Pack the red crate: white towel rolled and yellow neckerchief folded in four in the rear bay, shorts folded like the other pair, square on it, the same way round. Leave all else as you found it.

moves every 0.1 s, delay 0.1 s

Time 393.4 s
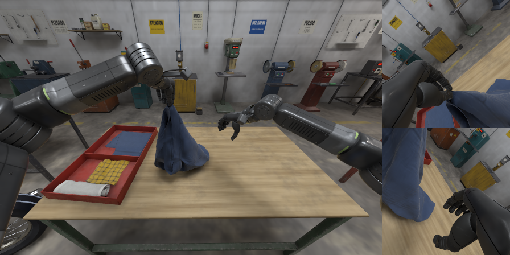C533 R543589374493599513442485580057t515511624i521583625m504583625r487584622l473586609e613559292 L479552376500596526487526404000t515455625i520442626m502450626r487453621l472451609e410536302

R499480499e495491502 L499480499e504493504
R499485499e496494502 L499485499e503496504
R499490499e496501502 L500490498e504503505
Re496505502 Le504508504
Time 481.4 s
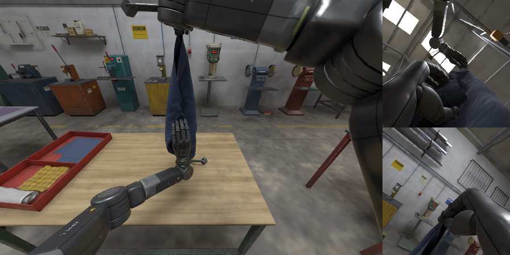C533 R490490386499557582499418557000t511550622i522548625m502554628r487547622l472549609e558503294 L491573371484433573485575565054t515487624i521419625m504419625r488419622l472416609e440604300

L501494499
L501495499
hold
hold
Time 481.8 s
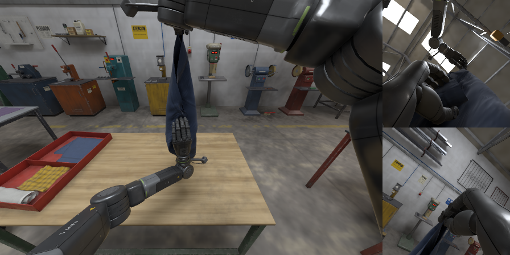C533 R490490386499557582499418557000t511550622i522548625m502554628r487547622l472549609e558503294 L492572371484433573485574565054t515487624i521419625m504419625r488419622l472416609e440604301

hold
L501499495501500500500
L501499491503500501500
L501499489503500501500
L500499489503500501500
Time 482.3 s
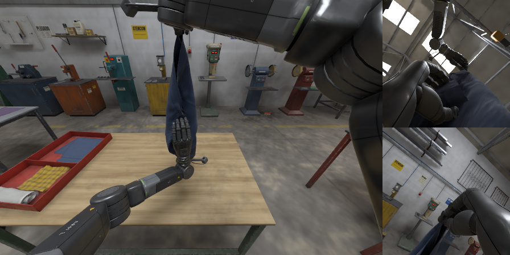C533 R490490386499557582499418557000t511550622i522548625m502554628r487547622l472549609e558503294 L492571370484432572485573566054t515487624i521419625m504419625r488419622l472416609e439604300

L501499489503500500500
L501499490503500500500
L502499490503500501500
L501499490503500501500
